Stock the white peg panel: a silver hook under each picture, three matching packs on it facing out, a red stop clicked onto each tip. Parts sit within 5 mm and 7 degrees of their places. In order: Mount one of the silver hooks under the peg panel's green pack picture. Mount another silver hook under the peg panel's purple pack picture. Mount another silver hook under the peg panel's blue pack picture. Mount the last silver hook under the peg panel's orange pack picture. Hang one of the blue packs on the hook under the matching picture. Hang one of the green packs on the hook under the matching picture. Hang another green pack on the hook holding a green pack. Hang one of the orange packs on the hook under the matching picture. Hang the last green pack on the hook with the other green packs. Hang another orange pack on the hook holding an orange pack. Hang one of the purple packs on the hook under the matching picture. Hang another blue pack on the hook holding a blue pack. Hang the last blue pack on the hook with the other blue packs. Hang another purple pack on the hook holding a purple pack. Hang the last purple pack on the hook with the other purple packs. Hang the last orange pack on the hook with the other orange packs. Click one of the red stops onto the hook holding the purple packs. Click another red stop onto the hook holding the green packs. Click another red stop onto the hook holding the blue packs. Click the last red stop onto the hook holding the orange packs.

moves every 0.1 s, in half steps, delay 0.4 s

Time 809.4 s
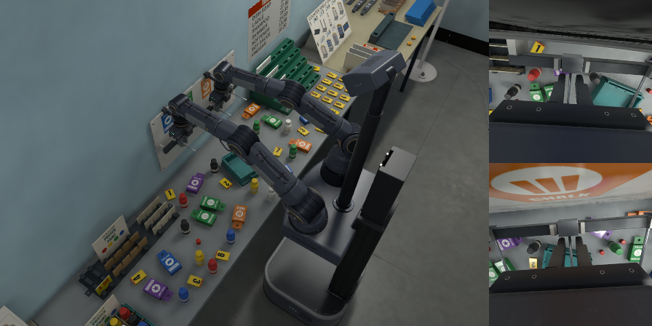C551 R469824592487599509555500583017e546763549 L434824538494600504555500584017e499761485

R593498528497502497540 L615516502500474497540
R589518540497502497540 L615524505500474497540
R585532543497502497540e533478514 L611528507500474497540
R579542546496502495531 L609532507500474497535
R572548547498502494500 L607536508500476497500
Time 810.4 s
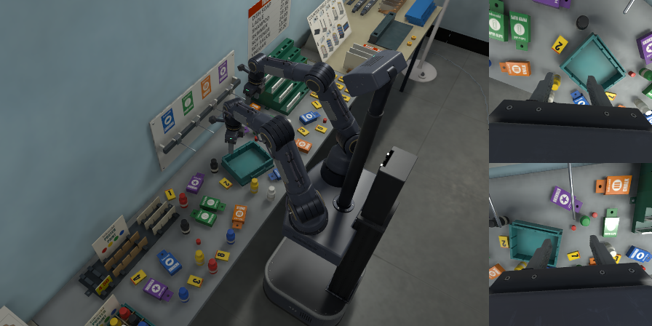C551 R509826606491599506557500582064e569743551 L490831538496600502515499599057e526738474

R551570544497502497500e480524538 L596556510500474497500
R548572543497502497500 L597560512500474497500
R544574542499502496500 L594564512500476497500
R541578539499504496500 L587570510500476497500
R537582534497504497500 L582574509500474497500
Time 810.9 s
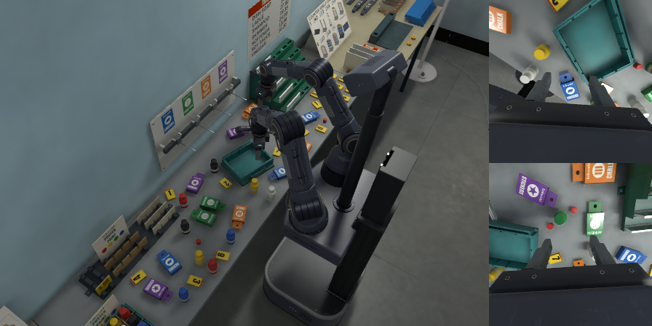C551 R524844619494600503559501581064e567747561 L517845541497600501492499600064e535738480

R528578526497502497500 L567576508500474497500
R518568518497502497500 L552574508500474497500
R511550509499502496500 L531558502500478497500
R504530502 L516536500502484499500
R503514497 L506518498
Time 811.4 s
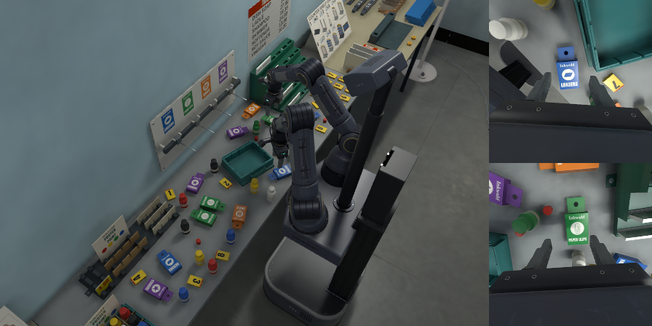C551 R534865629498600501561501579064e562757573 L538864544499600500469499595064e546743496

R503502497500500500500
R500498497 L500500497500500500500
hold
hold
hold
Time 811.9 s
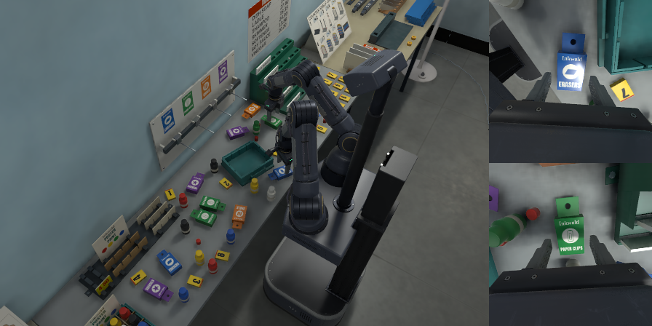C551 R535873630500600500562500579064e559762577 L543873544500600500458500591064e549747503

hold
R499496496 L499498498
hold
R499498496
L500500497
hold
R502502499 L500504497
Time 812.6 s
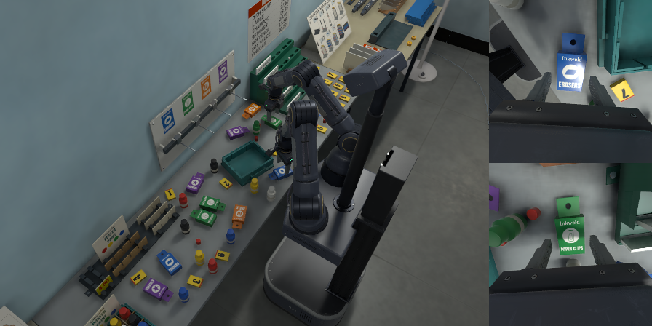C551 R535873630500600500561500579064e559761577 L543873544500600500458500591064e549747504

R502514499 L500514497
R502526499 L500528497
R502538499 L500538497500498500500
R502542499 L500542497
R502536499e485526510 L499536498
R500528497e487522506 L500528497
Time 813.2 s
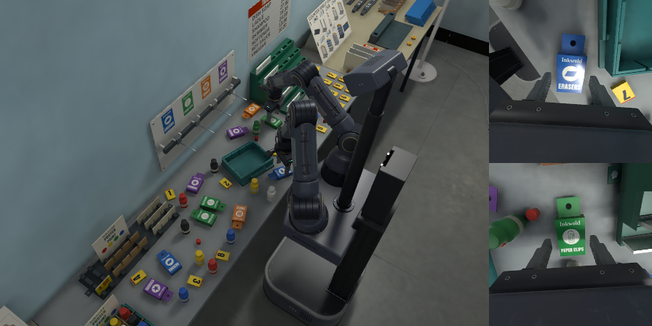C551 R535876630500600500562500579064e558763578 L542876544500600500458500591064e548749506

R502516499 L502518499
R500510497 L502510499
hold
L500500497
R502498499500500500486 L500500497500500500486
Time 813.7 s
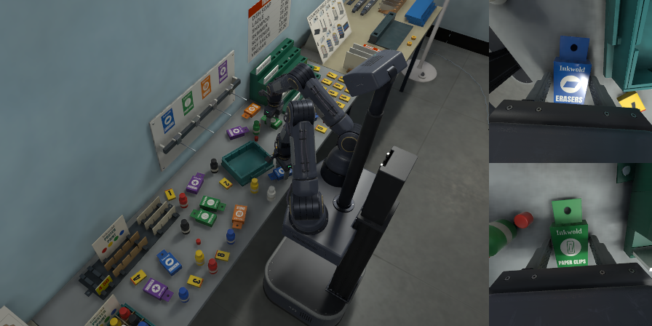C551 R535885630500600500561500579064e556769580 L542885544500600500457500590064e548755512

hold
hold
hold
hold
hold
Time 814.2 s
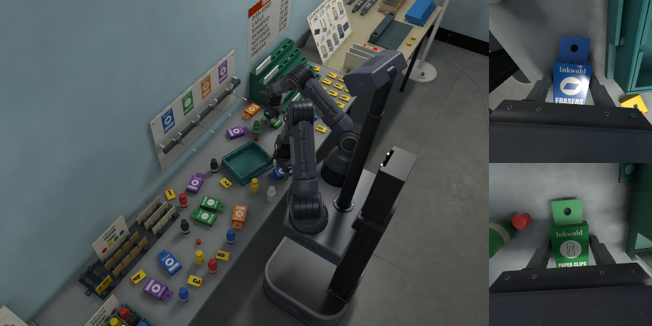C551 R535886630500600500561500579064e555769581 L542885544500600500457500590064e548755513

hold
R500496497500500500497 L500492497
L500484497
L496468501504504502500
L489452502510510502500
L477446504515518505500
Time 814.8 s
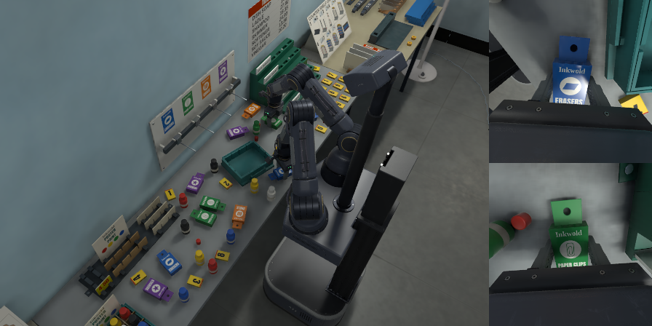C551 R535886630500600500561500579053e555769581 L542885544500600500457500590053e548755513

L464450507521522509500
L454456511523526512500
L448462510525526513500
L443466510526526515500
L443468507526526515500
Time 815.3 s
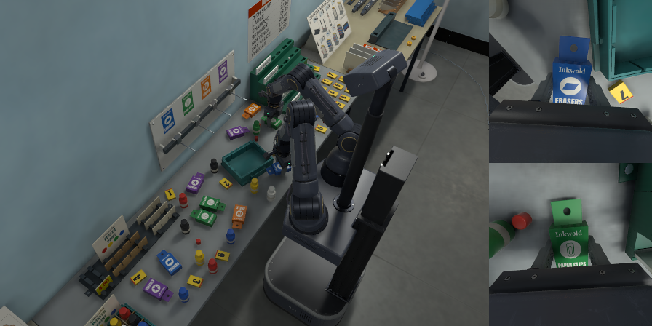C551 R535885630500600500561500579053e555769580 L539875545497600508465491593053e547749505

L440468507527526516500
L439470505527524519500
L440472504525520520500
L439474502527518522500
L438474501525518523500
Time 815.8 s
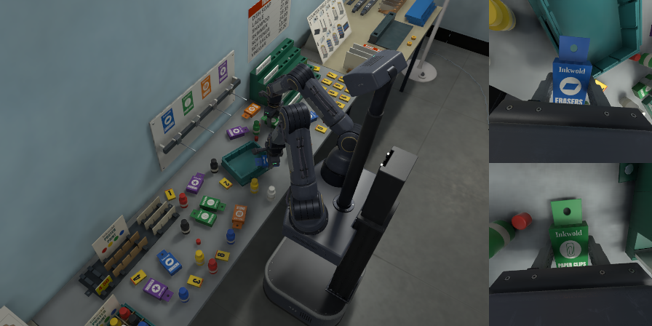C551 R535885630500600500561500579053e555769581 L523865549490593535493465593053e538742492

L438474498525516526500
L438474498525514529500e499504508
L438476495522512531500
L438476492520508533500
L436476489519504534500
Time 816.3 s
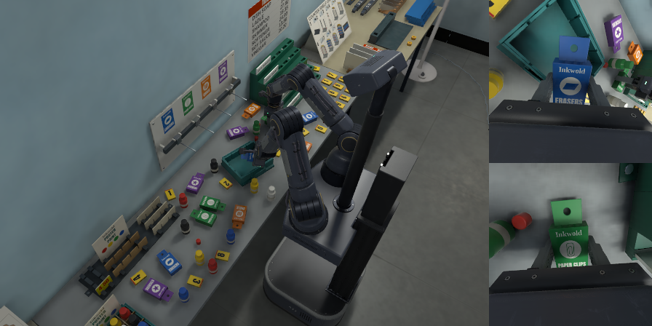C551 R535885630500600500561500579053e555769580 L506859550480579557518445582053e532741486

L434476485517502535500
L435476482513500536500
L438476480511498538500
L438478477510496539500
L440480473506494537500e494532545
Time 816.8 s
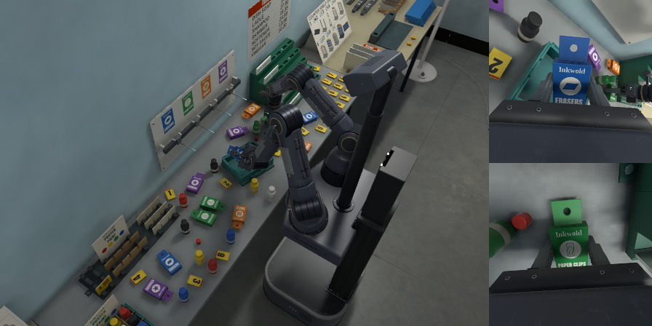C551 R535885630500600500561500579053e555769580 L491853548466561571539440570053e533743491

L440478470504492539500
L443478464501490538500
L444480459501488538500
L447482456498488538500e487542540
L448482455496488538500e485544541
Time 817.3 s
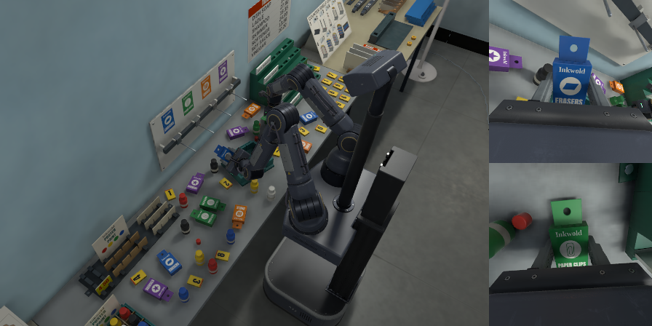C551 R535885630500600500561500579053e555769581 L473847542445539574557453567053e531750502

L451482455494486536500e484544537
L450484454494486536500e479546534
L449488465492484536500
L449488480490484535500
L462490496491486529500
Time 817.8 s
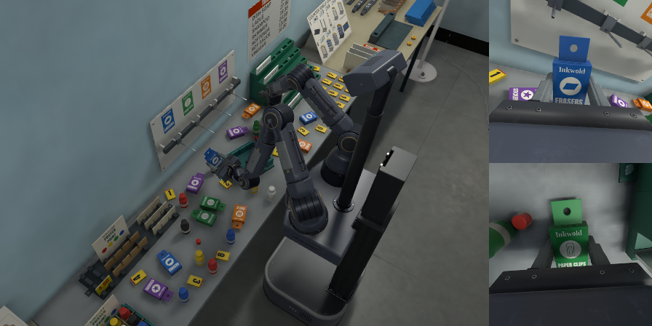C551 R535885630500600500561500579053e555769581 L459842531428519567562475574053e527760511

L476494500493490522500
L490496501496494514500
L497498500
hold
hold
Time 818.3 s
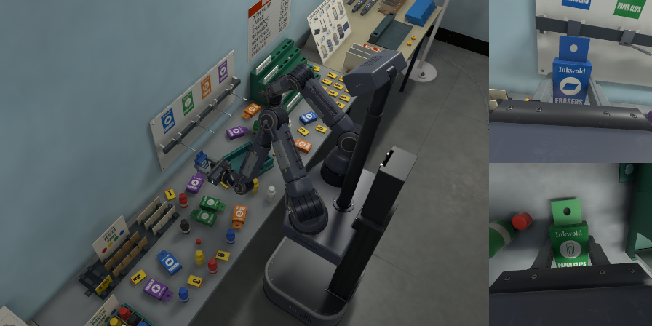C551 R535885630500600500561500579053e555769580 L448840527418502557557498582053e525771519

L494498505
L488496510
L485496510
L487498509
L488500508
L487498509
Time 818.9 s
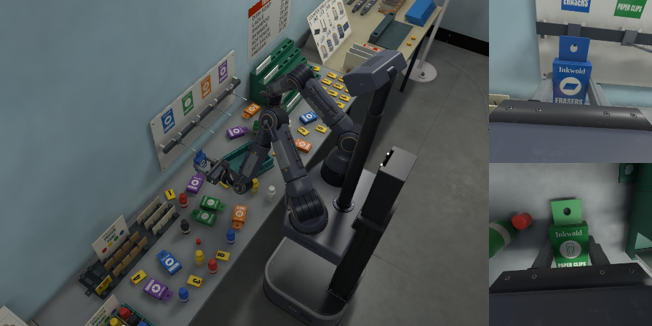C551 R535885630500600500561500579053e555769580 L447840528417500556556500583053e525772520

L479498513
L472496516
L463498521e493512504
L457496526
L455498528
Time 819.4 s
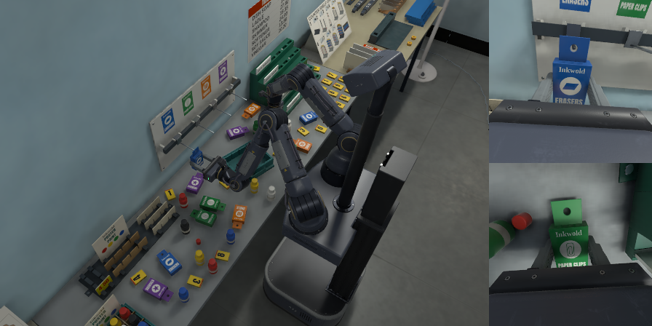C551 R535885630500600500561500579053e555769580 L443840531417500556556500583053e525772519

L458496525
L469500519
L481500511498500501511
L491500505
hold
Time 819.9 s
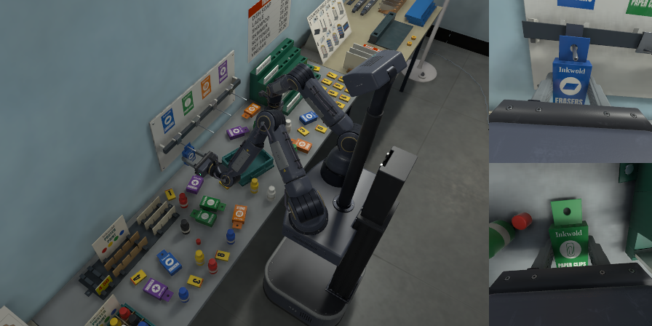C551 R535885630500600500561500579053e556769580 L431840538417500556556500583053e521774519

hold
hold
hold
hold
R502488499 L508498493
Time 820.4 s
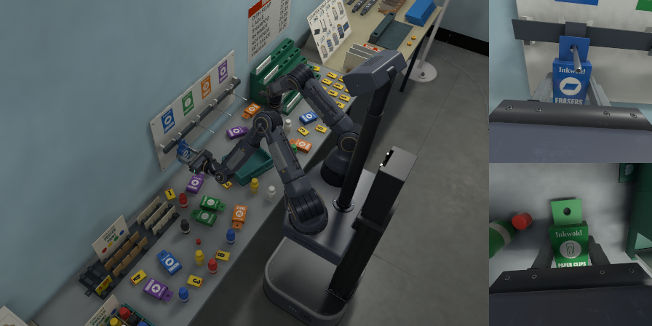C551 R535885630500600500561500579053e556769580 L428840541417500556556500583061e520775519

R500474497 L515498490
R498450494504500505500 L527500479496496498500
R494432490507500508500 L536502472489490493500
R486420478511500516500 L541502465481484490500e549466502
R477422464517500523500 L541504462477480485500e561462500
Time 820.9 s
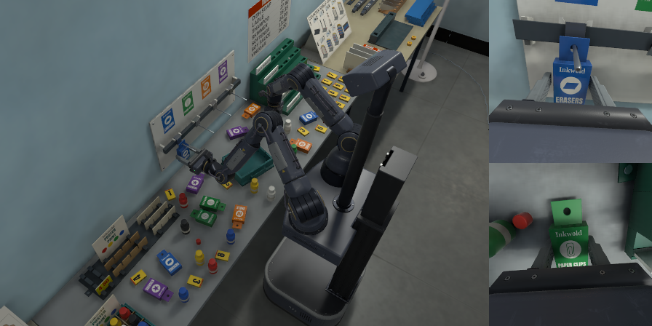C551 R535883630500600500561500579053e556767580 L429840540417500556556500583064e521775519

R468426451519498526500 L539506456474478482500e564460495
R463436442519498528500 L536508450475478480500e559460489
R461448436519498528500 L531508447476478478500
R459454430521498527500 L531510447478478477500
R456460427519500526500 L527510445482478476500
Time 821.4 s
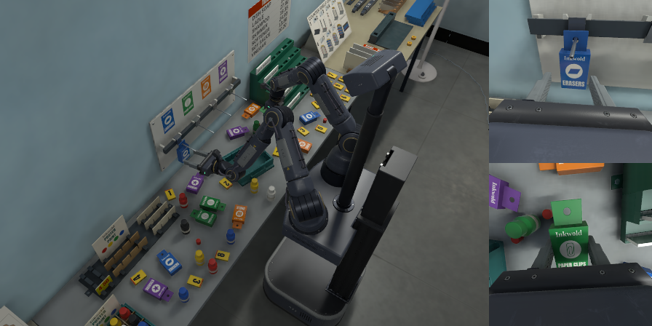C551 R530865623485598511561501579053e567751569 L439841531411517542544510589064e533766519

R453464427518500527500 L523510444484478475500
R452468425519498528500 L520512441485480470500
R451472424519498528500 L519514439487480469500
R451474424519498528500 L516516439488482468500
R449476425521500527500 L514518443491484468500
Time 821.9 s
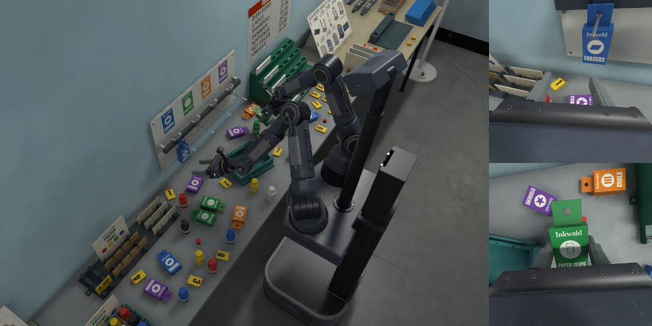C551 R519853606461588528560501580053e577740556 L446844517411542519529520594064e545757514

R448478424521500527500 L513520444493486467500
R446480422521498527500e466512458 L512522443494488466500
R448482426519498528500e461518457 L510524444494492463500
R445484426519498528500 L510528447497494460500
R443486428519498528500 L508532451499496462500
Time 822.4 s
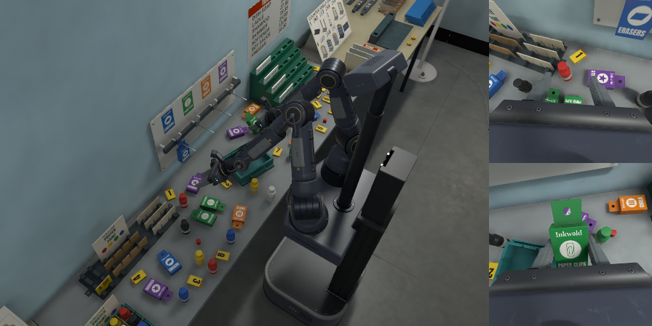C551 R505847586441569542559501581053e576739545 L450848502426567501521522595064e544749506

R439486429519498528500 L508534454500498463500
R437486433521498527500 L507538459500500463500
R434486435522498529500 L506540464502504462500
R431490441520500530500 L505546469502506462500
R428492453519500528500 L506546476503508463500
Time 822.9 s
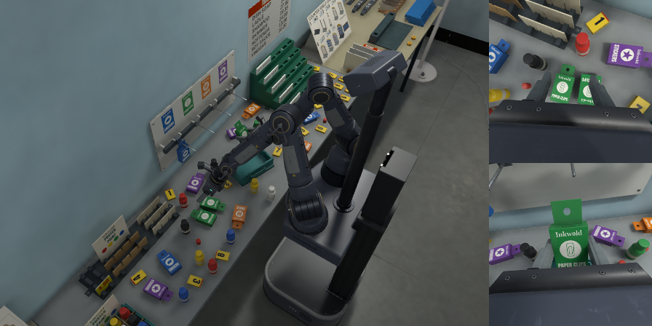C551 R492844569427547550557502582053e567743533 L452855490450586496523518596064e533744493

R431492472519498528500 L510546487503512463500
R441490490519498526500 L510540494503514466500
R461492504515498521500 L509528498502512472500
R478492508511498516500 L507516499502508480500
R492494507 L507506499501504492500
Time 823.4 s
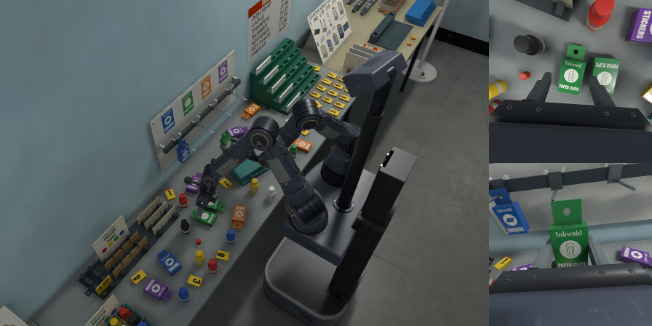C551 R471841554418515556556501583053e551761512 L453868482484599499533506594064e510748478

L506500500500502497500
hold
hold
hold
hold
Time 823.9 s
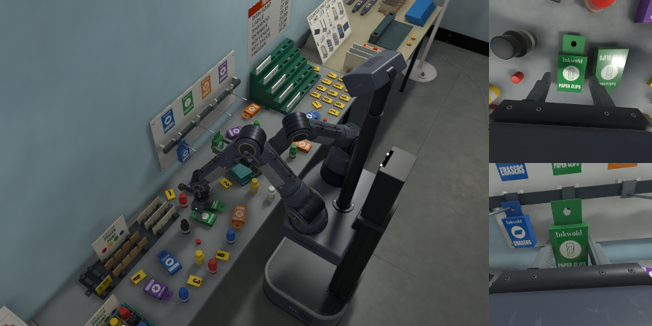C551 R465840555417500555555500583053e546769510 L454873481500600500540500592064e503752476

R504498502 L501500502
R505500503 L503500503
hold
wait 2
R494496505 L503502500
R487496509501502502500 L503508500
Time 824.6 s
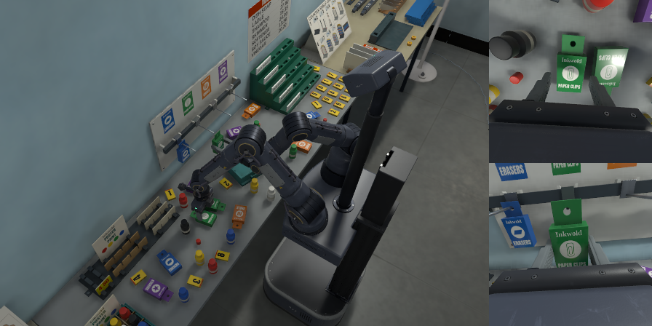C551 R465840555417500555555500583053e546769510 L454873482500600500540500592064e503753476

R485496513 L503516500
R488498510 L503522500
R489498509 L503524500
R489498509 L504524499
R483498514 L504522499498498501500
R474496519 L503520500
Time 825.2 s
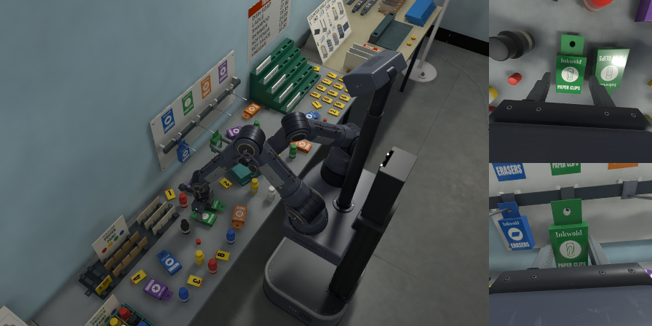C551 R463840557417500556556500583053e545770511 L454875482500600500540500592064e502754477

R464496526 L503518500
R458496531 L502514499500500500500
R458496531 L502510499
R462496530 L501508502
R471498522
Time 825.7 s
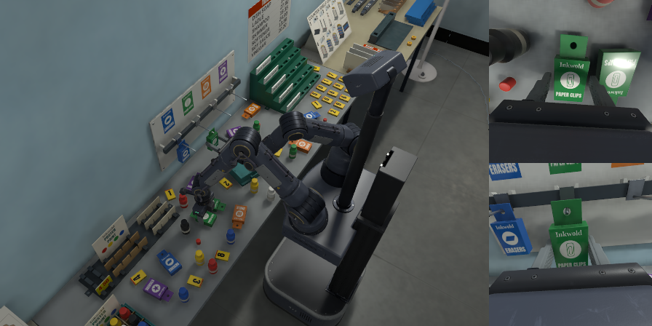C551 R457839561417500556556500583053e542772515 L455882482500600500539500592064e498758479

R480500514 L503502500
R492500507
hold
hold
R503498500500500500511 L501498502500500500486
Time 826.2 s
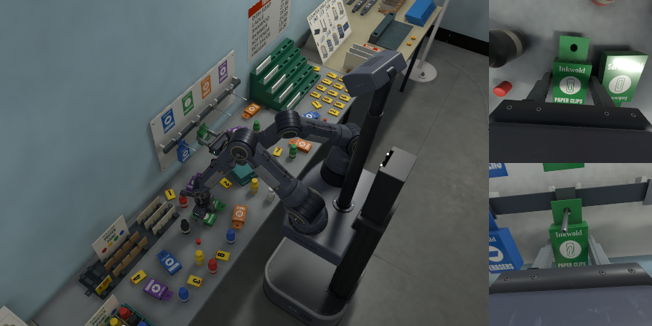C551 R446839568417500556556500583053e539776520 L455885482500600500539500592064e497760479

hold
hold
hold
hold
hold
R509498498 L503494500
